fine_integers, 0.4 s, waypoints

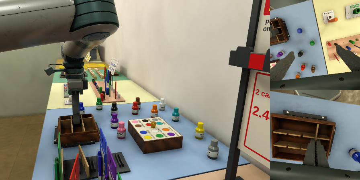R 445 72 35, 0 0 -100, -8 100 0, 3. L 522 297 260, 0 0 -100, 0 100 0, 128. Base. Camera 476 -702 353, 24 94 -25, 97 -24 3
44538,7232,3502,-1205,31373,55,307,52244,29663,25964,3,-31405,30,12800,0,0,0

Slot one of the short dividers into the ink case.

44577,7201,3105,-1199,31375,38,1946,52334,29669,25924,2,-31409,15,12800,-4,3,1
